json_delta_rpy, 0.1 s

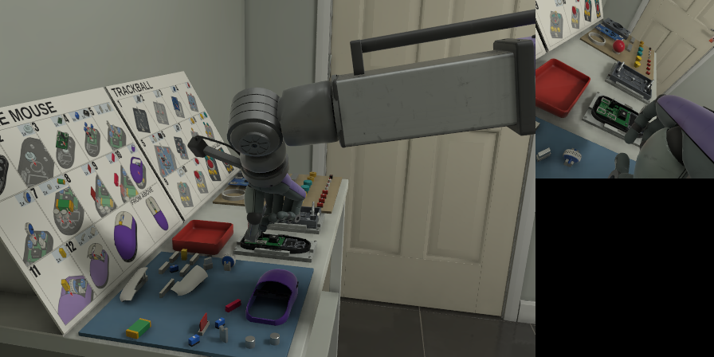R 701 114 61, 12 5 -99, 13 -99 -3, 1, tips 18 33 104, 18 63 105, 6 35 84, -8 30 73, -18 31 66. Base. Camera 338 726 371, 48 -83 -29, -87 -50 1

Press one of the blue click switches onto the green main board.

{"arm": {"position": {"x": -5.8, "y": 22.0, "z": 0.1}, "rotation": {"roll": 0.7, "pitch": 1.1, "yaw": -1.1}, "middle": {"middle_x": 0.3, "middle_y": 0.8, "middle_z": 1.0}}}
